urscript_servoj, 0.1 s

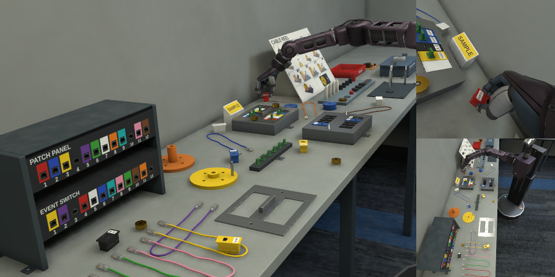R joints 100 80 -117 55 102 -40 -1, 456 -636 69, 0 1 -100, 90 -44 0, 15, tips 13 25 103, 19 53 105, 5 54 104, -8 34 49, -18 33 44. Torso joints 639. Base. Camera 1199 1094 529, -26 -91 -32, -95 29 -8
servoj([1.7507, 1.4041, -2.0435, 0.9635, 1.7877, -0.6984, -0.0262])
rq_move(206)
set_thumb([0.013, 0.025, 0.103])
set_index([0.019, 0.053, 0.105])
set_middle([0.005, 0.054, 0.104])
set_ring([-0.008, 0.034, 0.049])
set_little([-0.018, 0.033, 0.044])
set_torso([0.639])
set_base([0.000, 0.000, 0.0000])

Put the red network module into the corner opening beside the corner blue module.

servoj([1.8251, 1.4214, -2.0071, 0.9848, 1.7098, -0.7910, -0.0012])
rq_move(253)
set_thumb([0.016, 0.049, 0.093])
set_index([0.018, 0.039, 0.100])
set_middle([0.005, 0.042, 0.099])
set_ring([-0.009, 0.035, 0.047])
set_little([-0.018, 0.034, 0.043])
set_base([0.000, 0.000, 0.0001])
